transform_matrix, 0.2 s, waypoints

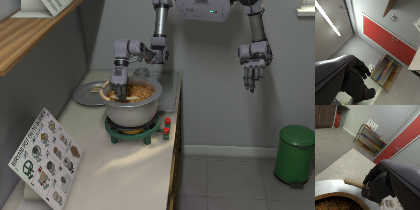R 566 -230 305, -1 0 -100, 98 21 -1, 11, tips 15 34 124, 21 59 125, 5 60 125, -12 41 61, -27 39 55. L 497 322 400, 64 17 -75, -76 20 -61, 34, tips 15 -23 124, 23 -71 126, 5 -72 126, -11 -40 66, -27 -38 59. Base. Camera 1876 469 1122, -80 -33 -51, -36 93 -4
right matrix: -0.206 0.978 -0.012 0.566 0.978 0.206 -0.003 -0.230 -0.001 -0.012 -1.000 0.305; gripper: 0.011; thumb: 0.015 0.034 0.124; index: 0.021 0.059 0.125; middle: 0.005 0.060 0.125; ring: -0.012 0.041 0.061; little: -0.027 0.039 0.055
left matrix: -0.047 -0.765 0.643 0.497 -0.966 0.199 0.166 0.322 -0.255 -0.613 -0.748 0.400; gripper: 0.034; thumb: 0.015 -0.023 0.124; index: 0.023 -0.071 0.126; middle: 0.005 -0.072 0.126; ring: -0.011 -0.040 0.066; little: -0.027 -0.038 0.059
base: 0.000 0.000 0.000

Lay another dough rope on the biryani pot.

right matrix: -0.228 0.974 -0.002 0.566 0.974 0.228 0.000 -0.227 0.000 -0.002 -1.000 0.294; gripper: 0.000; thumb: 0.015 0.038 0.123; index: 0.022 0.057 0.124; middle: 0.005 0.058 0.124; ring: -0.011 0.041 0.061; little: -0.027 0.039 0.054
left matrix: -0.047 -0.764 0.643 0.497 -0.966 0.199 0.166 0.322 -0.255 -0.613 -0.747 0.400; index: 0.023 -0.072 0.126; middle: 0.005 -0.071 0.126
